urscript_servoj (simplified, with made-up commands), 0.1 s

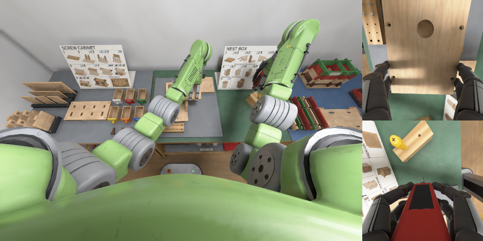R joints 25 18 79 16 120 148 -74, 548 -417 279, 0 -1 -100, -98 18 -1, 34, tips 19 -24 146, 18 26 145, -18 27 146, -18 -23 145. L joints -30 37 31 38 125 137 -24, 586 -76 187, 1 5 -100, 100 -2 1, 126, tips 18 76 145, 18 -73 147, -18 -74 146, -18 76 145. Torso joints 804. Base. Head 0 65. Camera 97 -3 788, 42 0 -91, 0 -100 0
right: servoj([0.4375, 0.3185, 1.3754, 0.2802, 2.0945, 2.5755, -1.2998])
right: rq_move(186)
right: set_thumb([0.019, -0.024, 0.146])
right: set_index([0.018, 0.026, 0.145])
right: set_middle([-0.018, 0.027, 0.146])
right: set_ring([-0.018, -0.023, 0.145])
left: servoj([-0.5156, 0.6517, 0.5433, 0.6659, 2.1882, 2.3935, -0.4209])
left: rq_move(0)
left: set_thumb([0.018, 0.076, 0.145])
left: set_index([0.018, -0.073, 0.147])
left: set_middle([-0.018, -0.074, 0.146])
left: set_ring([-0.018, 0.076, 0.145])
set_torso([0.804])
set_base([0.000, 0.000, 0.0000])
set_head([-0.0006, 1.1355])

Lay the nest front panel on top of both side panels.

right: servoj([0.4374, 0.3183, 1.3789, 0.2781, 2.0925, 2.5777, -1.3015])
right: rq_move(216)
right: set_thumb([0.019, 0.016, 0.123])
right: set_index([0.018, -0.027, 0.111])
right: set_middle([-0.018, -0.027, 0.111])
right: set_ring([-0.018, 0.027, 0.112])
left: servoj([-0.4846, 0.6794, 0.5045, 0.6797, 2.1668, 2.4238, -0.2341])
left: rq_move(15)
left: set_thumb([0.018, 0.027, 0.150])
left: set_index([0.018, 0.006, 0.141])
left: set_middle([-0.018, 0.001, 0.142])
left: set_ring([-0.018, 0.000, 0.143])
set_base([0.000, 0.000, -0.0001])
